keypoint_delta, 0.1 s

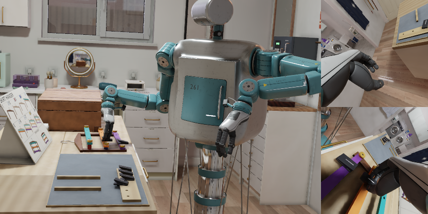R -236 477 2049, -20 98 -6, 22 -2 -98, 19, tips 15 29 124, 23 63 125, 6 63 125. L 236 358 1414, 0 100 -1, 59 0 81, 34, tips 15 -22 124, 23 -72 125, 7 -72 125. Base. Camera 530, 1 15 99, 100 -5 0

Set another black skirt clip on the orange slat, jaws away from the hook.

R500500500502499485496499514t501518495i499492498m499491497 L500500500497500496503500504t500500500i500500500m500500500 B500500500
